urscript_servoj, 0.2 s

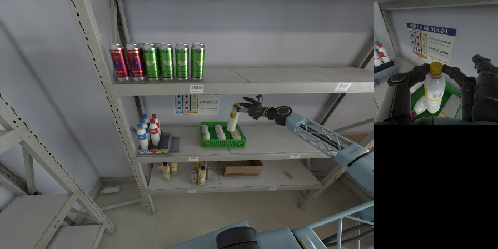R joints 101 74 97 102 -14 23 29, 726 -391 1252, 91 38 -15, 39 -92 0, 22, tips 0 -23 175, 30 94 177, 0 23 177, -30 100 174. Torso joints 481. Base. Head -15 34. Camera 26 179 1651, 80 -22 -56, -27 -96 0
servoj([1.7599, 1.2983, 1.6851, 1.7883, -0.2431, 0.4013, 0.5119])
rq_move(218)
set_thumb([0.000, -0.023, 0.175])
set_index([0.030, 0.094, 0.177])
set_middle([0.000, 0.023, 0.177])
set_ring([-0.030, 0.100, 0.174])
set_torso([0.481])
set_base([0.000, 0.000, 0.0000])
set_head([-0.2699, 0.5945])

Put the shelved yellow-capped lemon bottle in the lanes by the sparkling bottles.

servoj([1.7361, 1.3429, 1.7245, 1.8175, -0.2258, 0.4923, 0.4708])
rq_move(242)
set_thumb([0.000, 0.005, 0.162])
set_middle([0.000, -0.020, 0.154])
set_ring([-0.030, 0.100, 0.175])
set_base([0.000, 0.000, 0.0002])
